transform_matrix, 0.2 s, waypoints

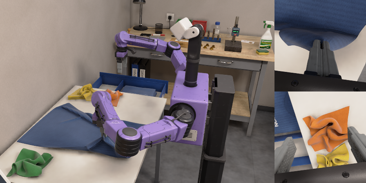R 517 -434 385, 0 0 -100, 5 100 0, 94. L 444 181 285, -1 -9 -100, -100 5 0, 3. Base. Camera 32 1342 1159, 19 -87 -46, -98 -22 2
right matrix: -0.999 0.052 0.001 0.517 0.052 0.999 -0.003 -0.434 -0.001 -0.003 -1.000 0.385; gripper: 0.094
left matrix: -0.053 -0.999 -0.009 0.444 -0.994 0.054 -0.092 0.181 0.092 0.004 -0.996 0.285; gripper: 0.003
base: 0.000 0.000 0.000

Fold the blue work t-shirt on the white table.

right matrix: -0.999 0.051 0.001 0.517 0.051 0.999 -0.003 -0.434 -0.001 -0.003 -1.000 0.384
left matrix: -0.052 -0.999 0.010 0.438 -0.979 0.053 0.195 0.075 -0.195 0.000 -0.981 0.284; gripper: 0.001
base: 0.000 0.000 0.001
